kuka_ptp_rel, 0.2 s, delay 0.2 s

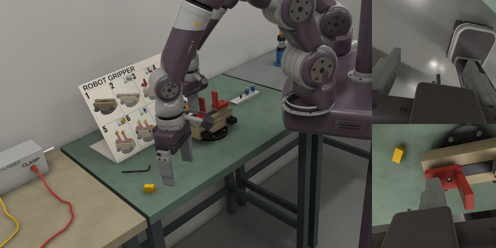R joints -23 39 33 68 0 39 48, 487 -7 128, 1 0 -100, -41 -91 0, 0. L joints 43 21 21 107 0 31 -43, 323 434 207, 0 0 -100, 0 -100 0, 94. Torso joints 837. Base. Camera -99 1131 764, 42 -77 -47, -90 -42 -12

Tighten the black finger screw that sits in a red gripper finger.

R: PTP_REL {A1 0.05, A2 -0.08, A3 0.03, A4 0.06, A5 0.00, A6 -0.01, A7 -0.05}
R: GRIP(19.0)
